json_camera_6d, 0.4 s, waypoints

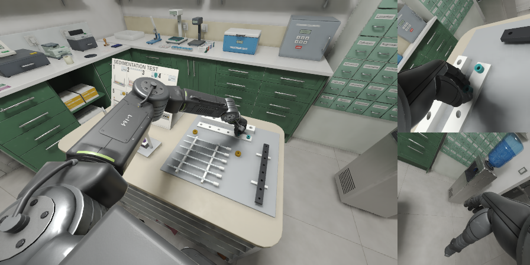R 474 150 245, 0 71 71, 85 -38 37, 81, tips 13 -10 103, 18 89 104, 3 90 105, -11 90 102, -24 88 86. L 195 2 714, 0 71 71, -79 43 -43, 12, tips 13 -28 104, 20 -53 105, 5 -52 105, -8 -33 54, -18 -33 48. Base. Head 29 45. Camera 1396, 0 -71 -70
{"right": {"position": [0.474, 0.150, 0.245], "rotation": [-0.529, -0.598, 0.602, 0.848, -0.377, 0.372], "gripper": 0.081, "thumb": [0.013, -0.010, 0.103], "index": [0.018, 0.089, 0.104], "middle": [0.003, 0.090, 0.105], "ring": [-0.011, 0.090, 0.102], "little": [-0.024, 0.088, 0.086]}, "left": {"position": [0.195, 0.002, 0.714], "rotation": [0.608, 0.561, -0.562, -0.794, 0.429, -0.431], "gripper": 0.012, "thumb": [0.013, -0.028, 0.104], "index": [0.020, -0.053, 0.105], "middle": [0.005, -0.052, 0.105], "ring": [-0.008, -0.033, 0.054], "little": [-0.018, -0.033, 0.048]}, "base": [0.000, 0.000, 0.000], "head": [0.511, 0.780]}

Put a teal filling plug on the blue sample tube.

{"right": {"position": [0.474, 0.150, 0.245], "rotation": [-0.529, -0.598, 0.602, 0.848, -0.377, 0.371], "gripper": 0.081, "thumb": [0.013, -0.010, 0.103], "index": [0.018, 0.089, 0.104], "middle": [0.003, 0.090, 0.105], "ring": [-0.011, 0.090, 0.102], "little": [-0.024, 0.088, 0.086]}, "left": {"position": [0.180, -0.027, 0.683], "rotation": [0.628, 0.551, -0.549, -0.778, 0.451, -0.437], "gripper": 0.000, "thumb": [0.014, -0.035, 0.102], "index": [0.019, -0.049, 0.104], "middle": [0.005, -0.049, 0.104], "ring": [-0.008, -0.033, 0.051], "little": [-0.018, -0.033, 0.045]}, "base": [0.000, 0.000, 0.000], "head": [0.510, 0.780]}
